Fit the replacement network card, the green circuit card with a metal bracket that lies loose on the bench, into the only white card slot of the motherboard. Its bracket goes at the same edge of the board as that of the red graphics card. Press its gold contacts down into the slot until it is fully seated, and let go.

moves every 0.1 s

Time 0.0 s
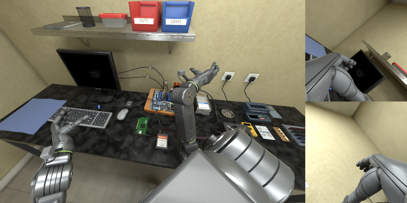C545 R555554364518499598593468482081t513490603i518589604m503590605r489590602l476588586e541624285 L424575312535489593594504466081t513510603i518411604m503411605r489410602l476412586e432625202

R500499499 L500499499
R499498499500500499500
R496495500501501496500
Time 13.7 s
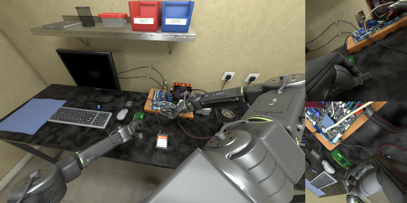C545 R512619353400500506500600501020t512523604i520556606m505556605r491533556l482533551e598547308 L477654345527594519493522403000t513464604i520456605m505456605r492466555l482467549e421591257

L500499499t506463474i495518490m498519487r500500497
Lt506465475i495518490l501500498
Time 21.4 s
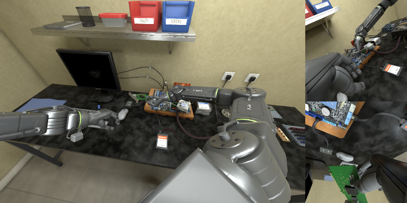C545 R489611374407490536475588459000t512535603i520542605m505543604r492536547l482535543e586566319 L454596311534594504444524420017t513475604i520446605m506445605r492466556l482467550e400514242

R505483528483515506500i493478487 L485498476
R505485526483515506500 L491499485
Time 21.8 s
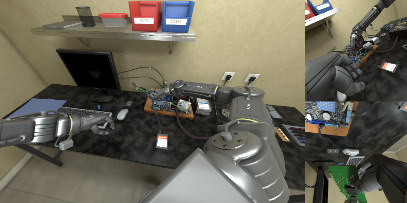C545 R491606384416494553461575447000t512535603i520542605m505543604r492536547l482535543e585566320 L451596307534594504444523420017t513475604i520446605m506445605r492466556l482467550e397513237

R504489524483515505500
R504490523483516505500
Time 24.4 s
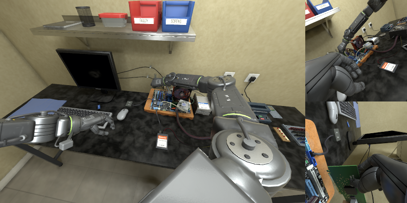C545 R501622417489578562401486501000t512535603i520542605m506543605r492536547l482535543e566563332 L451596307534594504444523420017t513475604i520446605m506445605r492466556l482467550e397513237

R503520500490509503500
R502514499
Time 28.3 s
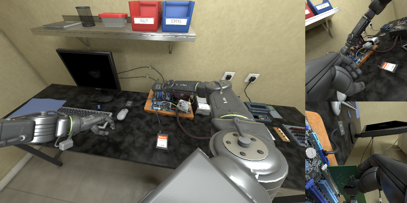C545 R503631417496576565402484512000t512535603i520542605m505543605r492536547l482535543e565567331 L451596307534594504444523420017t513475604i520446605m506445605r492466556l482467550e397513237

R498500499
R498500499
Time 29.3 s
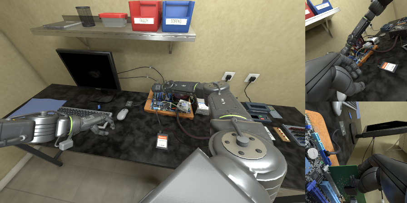C545 R502633417495577564402484511000t512535603i520542605m505543605r492536547l482535543e564569332 L451596307534594504444523420017t513475604i520446605m506445605r492466556l482467550e397513237

hold
R500499498499500501500
R501500498499500502500
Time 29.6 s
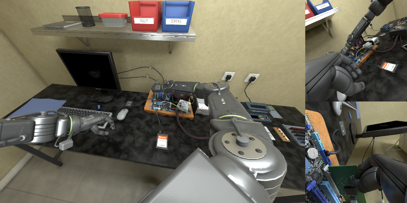C545 R502633417495577564402484511000t512535603i520542605m505543605r492536547l482535543e564569332 L451596307534594504444523420017t513475604i520446605m506445605r492466556l482467550e397513237

R500501498499500502500
R500501498499500501500
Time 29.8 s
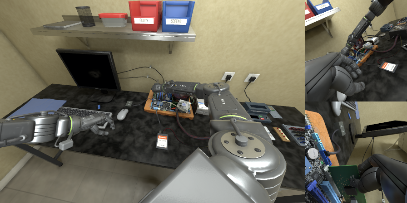C545 R503633417494577563402483512000t512535603i520542605m505543605r492536547l482535543e564570331 L451596307534594504444523420017t513475604i520446605m506445605r492466556l482467550e397513237

R499501497
R500502497
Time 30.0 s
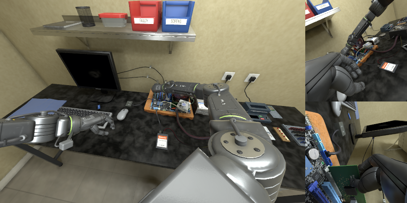C545 R502634417494578563402483512000t512535603i520542605m505543605r492536547l482535543e564570331 L451596307534594504444523420017t513475604i520446605m506445605r492466556l482467550e397513237

R500505497
R500507498
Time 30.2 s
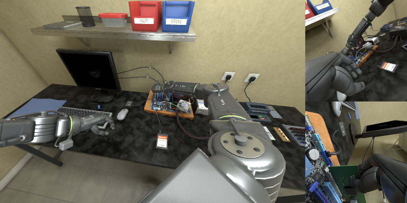C545 R502634417494578563402482512000t512535603i520542605m505543605r492536547l482535543e564571331 L451596307534594504444523420017t513475604i520446605m506445605r492466556l482467550e397513237

R500510498
R500512498
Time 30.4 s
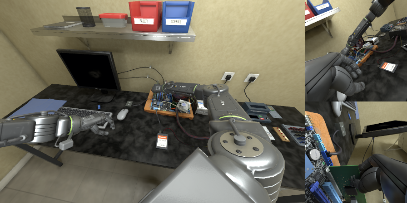C544 R502634417493577563402482512000t511535603i520542605m505543605r492536547l482535543e563572332 L451596307534594504444523420017t513475604i520446605m506445605r492466556l482467550e397513238

R500513499i493477486
Rt508535477i494480489m499482488
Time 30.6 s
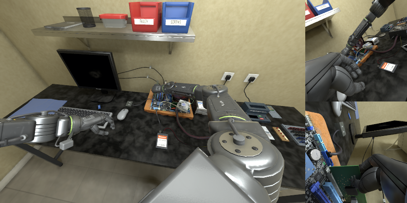C544 R502635418493577564402482512000t510535603i520541605m505543605r492536547l482535543e563573332 L451596307534594504444523420017t513475604i520446605m506445605r492466556l482467550e397513239

hold
L500500502
hold
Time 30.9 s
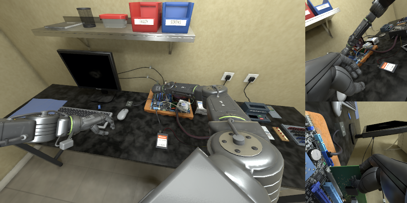C544 R502635418493577564402482512000t509535603i520542605m505543605r492536547l482535543e563573333 L451596308534594504444523420017t513475604i520446605m506445605r492466556l482467550e397514239

hold
R499506500
R499502499
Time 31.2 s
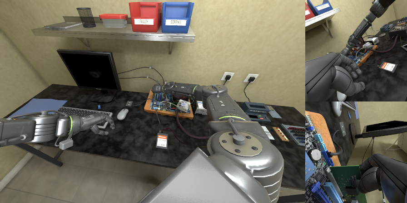C544 R502635418494577563402482512000t509535603i520542605m505543605r492536547l482535543e563572333 L451596308534594504444523420017t513475604i520446605m506445605r492466556l482467550e397513239

R499499499
R500498498
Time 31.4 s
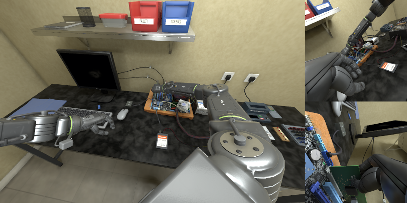C545 R502634417494577563402482512000t510535603i520541605m505543605r492536547l482535543e563571332 L451596307534594504444523420017t513475604i520446605m506445605r492466556l482467550e397513238

R500497498
R500496498
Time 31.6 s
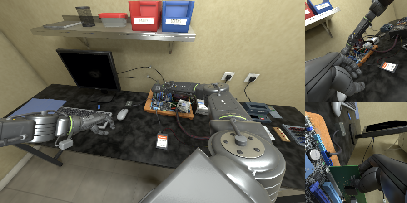C545 R502634416494578563402483512000t511535603i520542605m505543605r492536547l482535543e564570331 L451596307534594504444523420017t513475604i520446605m506445605r492466556l482467550e397513237

hold
hold
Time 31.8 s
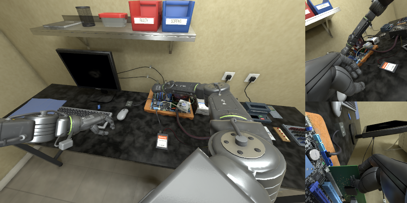C545 R503634416494578562402483512000t511535603i520542605m505543605r492536547l482535543e564570331 L451596307534594504444523420017t513475604i520446605m506445605r492466556l482467550e397513237

hold
R499497498500500500500t503520491i497489496m499490495
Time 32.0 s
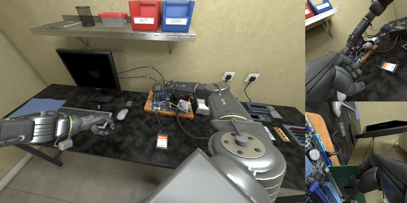C545 R502634416494578562402483512000t511535603i520542605m505543605r492536547l482535543e564570331 L451596307534594504444523420017t513475604i520446605m506445605r492466556l482467550e397513237

Rt499500500i500499500m500499500
Rt500499500i500501500m500501500
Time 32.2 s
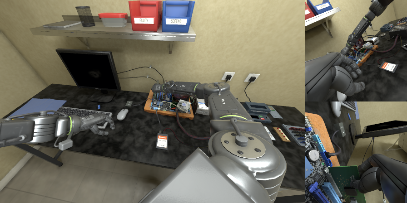C545 R502633416494578562402483512000t511532604i521542606m503544606r492536547l482535543e564570331 L451596307534594504444523420017t513475604i520446605m506445605r492466556l482467550e397513237

Rt500500499i499502500m502502499
Rt500500499i500505500m501502499
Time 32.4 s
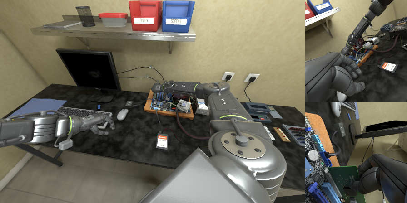C545 R502633416494578562402483512000t511531604i520543606m504545605r492536547l482535543e564569331 L451596307534594504444523420017t513475604i520446605m506445605r492466556l482467550e397513237

Rt500499499i500504500m501503500
Rt501492500i500509498m501508500r500500502l500498502
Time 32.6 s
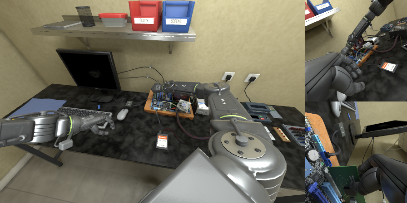C545 R502633416494578562402483512002t511531603i520544606m505547605r492536547l482535543e564569331 L451596307534594504444523420017t513475604i520446605m506445605r492466556l482467550e397513237

Rt501490501i501516498m501509501r500499503l500499502
Rt501493501i500515499r500498506l500499504
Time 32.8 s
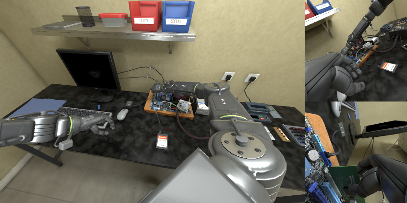C545 R502633416494578562402483512016t512524604i520553604m505553605r492535549l481534544e564569331 L451596307534594504444523420017t513475604i520446605m506445605r492466556l482467550e397513237

R500499498t501498500i500507500r500499503
Rl501498503
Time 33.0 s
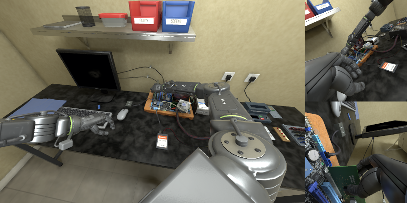C545 R502633416494578562402483512020t512523604i520557605m505555606r492534552l481534547e564569331 L451596307534594504444523420017t513475604i520446605m506445605r492466556l482467550e397513237

Rr500500504l501499503
R500494496
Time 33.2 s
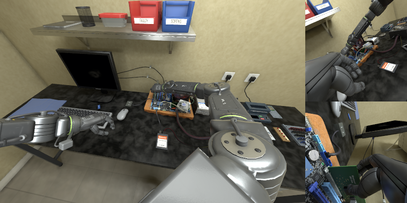C545 R502633416494578562402483512019t513524604i520556605m505555606r492534553l482533548e564569331 L451596307534594504444523420017t513475604i520446605m506445605r492466556l482467550e397513237

R499486493t500500501r500499503
R498476489l500500501
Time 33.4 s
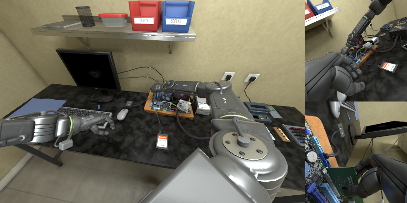C545 R502631415494578562402483512019t513523604i520556605m505555606r492534555l482533549e565568331 L451596307534594504444523420017t513475604i520446605m506445605r492466556l482467550e397513237

R496467484
R493459477
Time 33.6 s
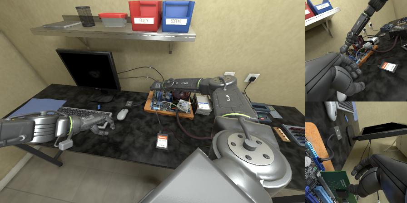C545 R501625413494578563402483512019t513523605i520556605m505555606r492533555l482533550e567562331 L451596307534594504444523420017t513475604i520446605m506445605r492466556l482467550e397513237

R490454471
R490457471
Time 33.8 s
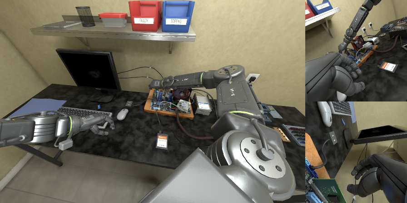C545 R499618408493578563402482511019t513524605i520556605m505555606r492533555l482533550e569552332 L451596307534594504444523420017t513475604i520446605m506445605r492466556l482467550e397513237

R493466476e501456497
R495475482e503475496
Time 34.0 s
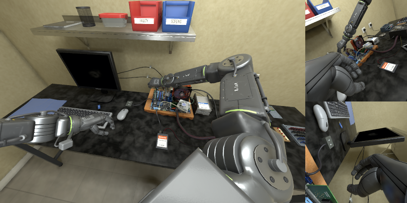C545 R498612404493578563402482512019t513524605i520556605m505555606r492533555l482533550e570543331 L451596307534594504444523420017t513475604i520446605m506445605r492466556l482467550e397513237

R495481486e505488496
R494483487e506494496
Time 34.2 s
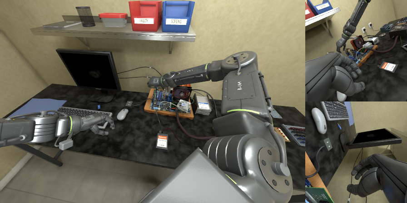C545 R498609402494578563402482512019t513524605i520556605m505555606r492533555l482533550e571540330 L451596307534594504444523420017t513475604i520446605m506445605r492466556l482467550e397513237

R493483486e507497496
R492480482e508495495
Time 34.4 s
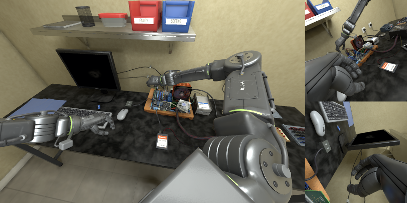C545 R496606400494578562402483512019t513524605i520556605m505555606r492533555l482533550e572540329 L451596307534594504444523420017t513475604i520446605m506445605r492466556l482467550e397513237

R491479481e507494495
R494485486
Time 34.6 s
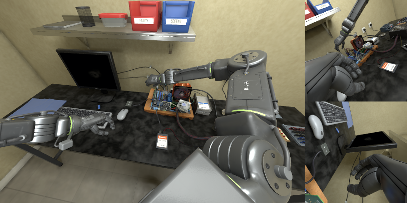C545 R495603397494578562402483512019t513524605i520556605m505555606r492533555l482533550e574539328 L451596307534594504444523420017t513475604i520446605m506445605r492466556l482467550e397513237

R497493492
hold
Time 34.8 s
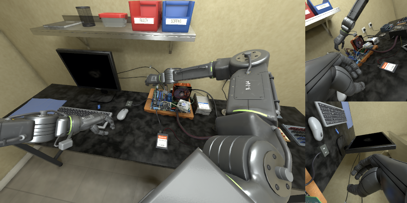C545 R495602396494578562402483512019t513524605i520556605m505555606r492533555l482533550e575538328 L451596307534594504444523420017t513475604i520446605m506445605r492466556l482467550e397513237

hold
hold
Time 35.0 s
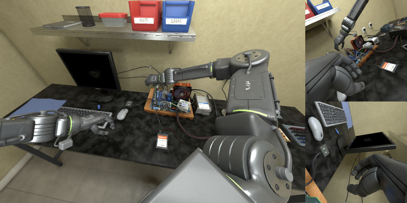C545 R494602396494578562402483512019t513524605i520556605m505555606r492533555l482533550e575538328 L451596307534594504444523420017t513475604i520446605m506445605r492466556l482467550e397513237

hold
hold
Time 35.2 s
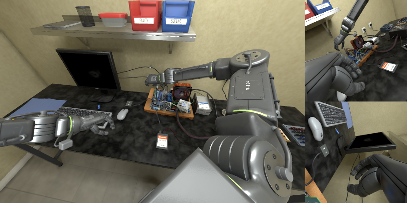C545 R494602396494578562402483512019t513524605i520556605m505555606r492533555l482533550e575538328 L451596307534594504444523420017t513475604i520446605m506445605r492466556l482467550e397513237

hold
hold
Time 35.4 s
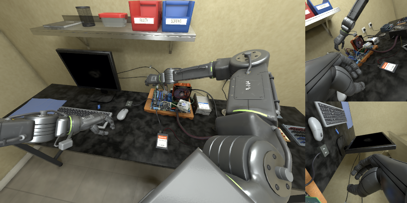C545 R494602396494578562402483512019t513524605i520556605m505555606r492533555l482533550e575538328 L451596307534594504444523420017t513475604i520446605m506445605r492466556l482467550e397513237

hold
hold
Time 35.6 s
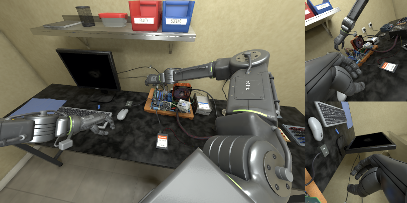C545 R494602396494578562402483512019t513524605i520556605m505555606r492533555l482533550e575538328 L451596307534594504444523420017t513475604i520446605m506445605r492466556l482467550e397513237

done
